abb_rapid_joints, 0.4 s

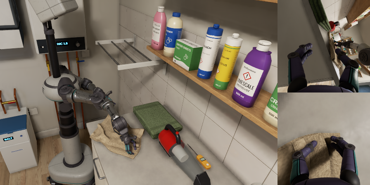R joints 104 43 -76 44 84 -54 52, 274 -656 20, 29 -44 -85, -80 -60 3, 26, tips 0 -19 96, 8 18 97, -8 18 97. L joints 50 9 103 101 8 22 14, 321 -176 23, 38 -92 -8, -43 -25 87, 45, tips 0 29 96, 8 -28 97, -8 -28 97. Torso joints 275. Camera -66 -1328 843, 40 76 -51, 90 -43 6
T_ROB_R: MoveAbsJ [103.8,42.5,-76.1,44.4,83.6,-54.1,52.0], vmax, fine, tool0;
T_ROB_R: g_MoveTo 26.3;
T_ROB_R: Set_thumb [0.0,-19.2,95.8];
T_ROB_R: Set_index [7.6,18.4,96.8];
T_ROB_R: Set_middle [-7.6,18.5,96.8];
T_ROB_L: MoveAbsJ [50.5,9.3,103.5,101.1,7.6,22.2,13.9], vmax, fine, tool0;
T_ROB_L: g_MoveTo 45.3;
T_ROB_L: Set_thumb [0.0,28.9,96.1];
T_ROB_L: Set_index [7.6,-27.7,96.7];
T_ROB_L: Set_middle [-7.6,-27.7,97.0];
Set_torso [274.5];

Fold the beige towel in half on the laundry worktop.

T_ROB_R: MoveAbsJ [103.6,41.5,-75.7,45.0,83.5,-53.8,52.4], vmax, fine, tool0;
T_ROB_R: g_MoveTo 12.2;
T_ROB_R: Set_thumb [0.0,-11.2,95.8];
T_ROB_R: Set_index [7.6,10.2,96.8];
T_ROB_R: Set_middle [-7.6,10.4,96.8];
T_ROB_L: g_MoveTo 45.6;
T_ROB_L: Set_thumb [0.0,28.8,96.2];
T_ROB_L: Set_index [7.6,-27.6,96.7];
T_ROB_L: Set_middle [-7.6,-27.6,97.0];
